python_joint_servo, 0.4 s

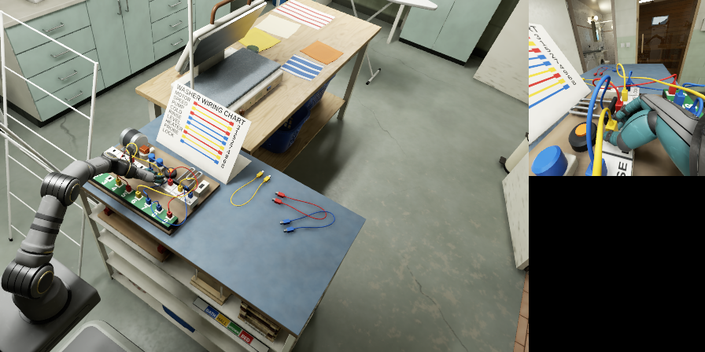R joints -17 50 7 78 104 -61 0, 650 61 965, 75 -7 -66, -10 -100 -1, 11, tips 14 27 104, 18 50 106, 4 51 105. Torso joints 574. Base. Camera -90 -737 2156, 62 28 -73, 52 -85 12
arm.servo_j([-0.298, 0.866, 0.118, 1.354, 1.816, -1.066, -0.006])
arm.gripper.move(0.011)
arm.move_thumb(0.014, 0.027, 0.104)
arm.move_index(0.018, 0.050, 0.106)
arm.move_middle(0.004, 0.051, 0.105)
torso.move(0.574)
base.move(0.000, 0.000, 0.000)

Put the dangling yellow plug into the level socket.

arm.servo_j([-0.291, 0.864, 0.122, 1.357, 1.824, -1.057, -0.017])
arm.gripper.move(0.000)
arm.move_thumb(0.019, 0.061, 0.086)
arm.move_index(0.016, 0.022, 0.092)
arm.move_middle(0.004, 0.040, 0.100)
torso.move(0.573)
